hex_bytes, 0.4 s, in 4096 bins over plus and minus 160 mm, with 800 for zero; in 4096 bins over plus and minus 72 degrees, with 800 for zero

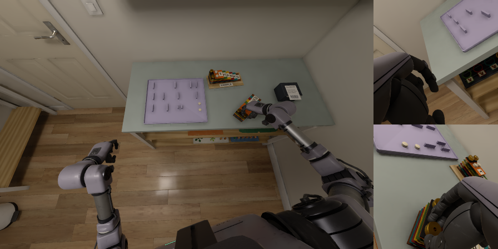R 372 708 337, 1 100 -1, -63 2 77, 17, tips 14 30 123, 22 62 125, 5 63 124, -12 41 59, -27 38 54. L -359 638 95, 0 100 0, 15 0 -99, 15, tips 15 -25 109, 23 -67 109, 5 -43 74, -11 -40 66, -27 -38 59. Base. Head -17 69. Camera 784, 0 93 36, 100 0 0

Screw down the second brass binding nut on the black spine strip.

80680E7F57F3805AD9FA78008008008008008008008008007FE80F7DF7FD8107E3800800800800800800D77800800800800800800800800800800800800800800800800800800800800
